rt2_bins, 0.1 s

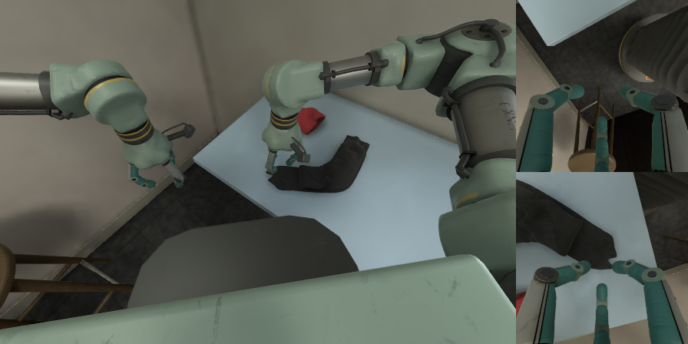R 431 -117 898, -1 -1 -100, 18 98 -2, 37, tips 0 -28 146, 23 13 146, -23 13 146. L 401 176 931, 0 1 -100, -63 -78 0, 60, tips 0 38 147, 33 -19 147, -33 -19 147. Base. Head -8 56. Camera 96 -10 1364, 55 -8 -83, -14 -99 0

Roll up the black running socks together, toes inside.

0 128 128 128 128 128 128 183 128 128 128 128 128 128 128 128 128 128 128 128 128 128 128 147 128 128 128 128 128 128 128 128 128 128 128 128 128 128
